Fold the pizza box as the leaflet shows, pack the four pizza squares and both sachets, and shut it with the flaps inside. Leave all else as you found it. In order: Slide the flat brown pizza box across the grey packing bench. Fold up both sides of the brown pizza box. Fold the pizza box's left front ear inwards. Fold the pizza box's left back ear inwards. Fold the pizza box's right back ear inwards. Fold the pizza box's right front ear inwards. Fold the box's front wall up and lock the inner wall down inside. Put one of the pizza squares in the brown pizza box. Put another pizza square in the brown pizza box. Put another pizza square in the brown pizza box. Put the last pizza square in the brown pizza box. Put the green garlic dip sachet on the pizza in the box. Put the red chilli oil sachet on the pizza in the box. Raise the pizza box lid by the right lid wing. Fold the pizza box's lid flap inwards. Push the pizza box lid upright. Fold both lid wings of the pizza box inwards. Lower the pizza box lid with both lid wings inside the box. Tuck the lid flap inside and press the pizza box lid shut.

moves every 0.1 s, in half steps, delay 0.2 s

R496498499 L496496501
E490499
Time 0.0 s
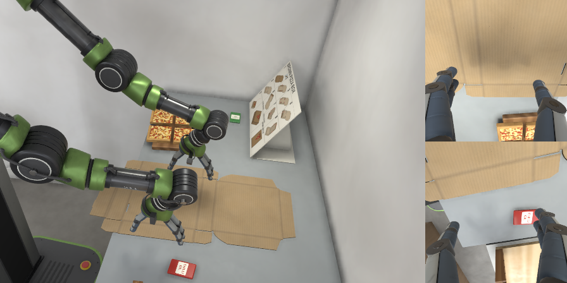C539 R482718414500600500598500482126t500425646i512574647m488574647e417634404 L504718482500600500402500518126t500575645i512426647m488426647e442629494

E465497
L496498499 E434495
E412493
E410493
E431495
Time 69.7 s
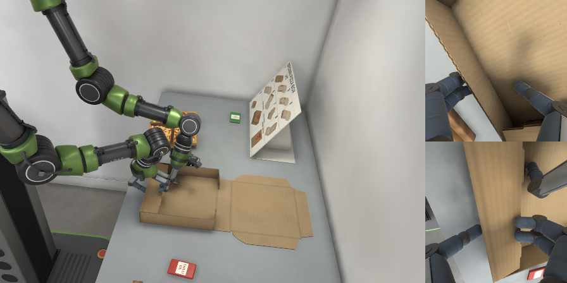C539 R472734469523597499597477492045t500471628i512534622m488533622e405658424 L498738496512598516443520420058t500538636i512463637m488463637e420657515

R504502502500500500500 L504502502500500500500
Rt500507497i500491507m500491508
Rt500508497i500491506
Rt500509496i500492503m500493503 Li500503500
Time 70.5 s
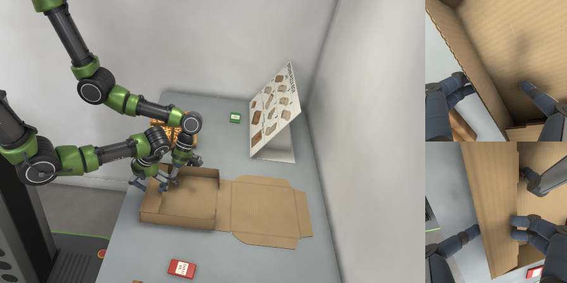C539 R472733469525597499597476491043t500469629i512529627m488529627e404659424 L499738497512598515443519420067t500549638i512466637m488463637e420657515

R490516503493504462500t500497502i500504505m500505505 L476510500512458495500t500499500i500500501
R490518503493504456500t500496503i500505505m500506505 L478502502512452495500t500499500i500499500
R492518503493504454500t500495504i500505505m500506506 L496476502510454497500t500498500i500498500
R492516501493504454500t500497502i500505505m500505505 L518446499506458500500t500499501i500497500m500499501
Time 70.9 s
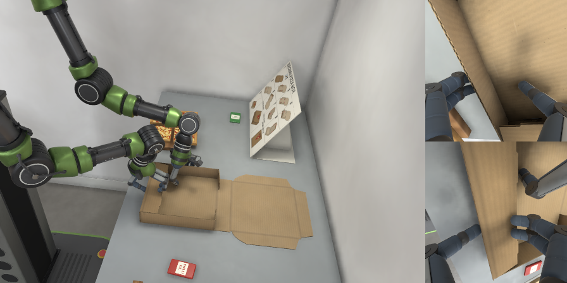C539 R472733469538592497592461491046t500468630i512531630m488531630e396661420 L496738496510598520456522413063t500545637i512465638m488463637e416659516

R492512501496502466500t500499500 L543418479498464500500t500497501i500498501
Rt500501499 L553408454490470501500t500497502i500497503m500498503
L545428419480478503500t500497501
Ri500499500m500498500 L530454390472486504500t500500503i500497504m500498504
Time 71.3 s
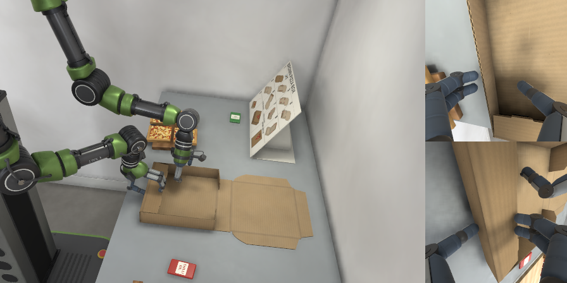C539 R472734470558581493580441491056t500464632i512537635m488537635e389662416 L500729495505597523477524406063t500543638i512463638m488462638e418658515

Ri500498499m500497499 L519478368464490504500
Rt500501500i500497499 L512488361462492505500t500502504i500497504m500497504
Ri500497499m500496499 L512490357460492505500
Ri500497499m500496499 L512492357460492505500t500503504i500498504m500497504
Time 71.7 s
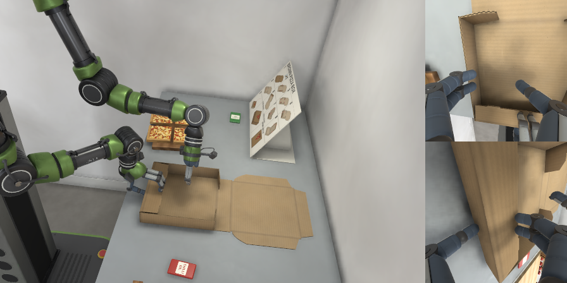C539 R472734470560580493579440491056t500464632i512537635m488537635e389662416 L505722478501600509485509401066t500542641i512459643m488459642e424655511

Ri500496499m500495498 L512494357460492503500i500499502
Ri500496499 L511500365460492503500
Ri500496499 L509524393468494502500
Rm500496499 L505552429478496502500
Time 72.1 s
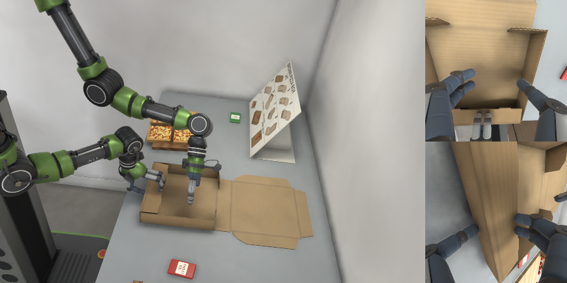C539 R472734470560580493579440491054t500464632i512536634m488536634e389662416 L507720455499599488490488401073t500545645i512456646m488455646e430652506

Rm500496499 L502576464
Ri500496499 L499582486494498500500
L498570496
L498552500i500501500
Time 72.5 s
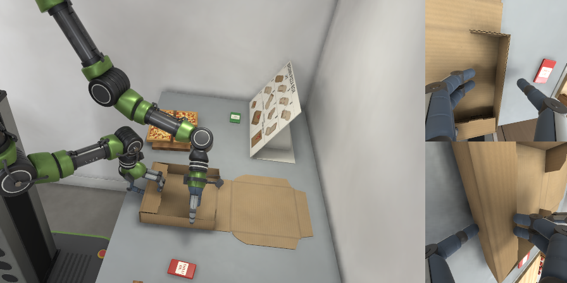C539 R472734470560580493579440491053t500464632i512534634m488534633e389662416 L508728443498597476492476403073t500546646i512456646m488456647e436648502

Rt500502500m500497500 L498536502t500496500i500503500m500503500
L498528502t500498497i500503496m500503496
L494528504t500498499i500502499m500502500
L496528502t500494499i500505499m500505500
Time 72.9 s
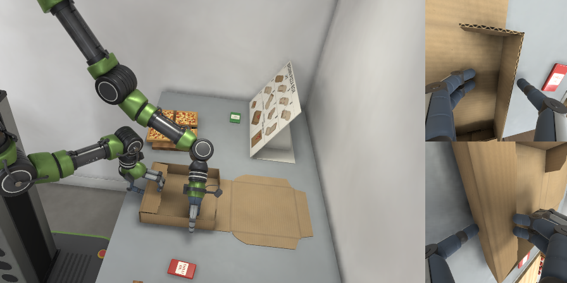C539 R472734470560580493579440491052t500465632i512534633m488534633e389662416 L509736442498597476493476403069t500544646i512458646m488457646e441645500

L496528504t500488498i500508499m500509500
Ri500498500 L494530504i500508499
Rm500498500 L494532502t500491497i500507499m500508500
L492532501t500497497i500503499m500503500
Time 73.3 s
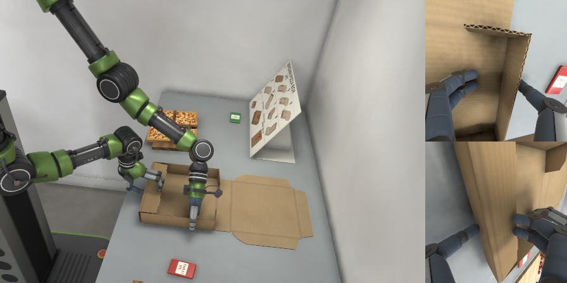C539 R471734470560580493579440491051t500466632i512533633m488533633e389662416 L509738444498598478494478403054t500535643i512464642m488463642e443643500

L490532501t500495497i500503499m500503500
Rt500500501i500499500 L488532503m500502502
L488528503t500494496i500501500m500501501
Rm500499500 Lt500494495m500500501
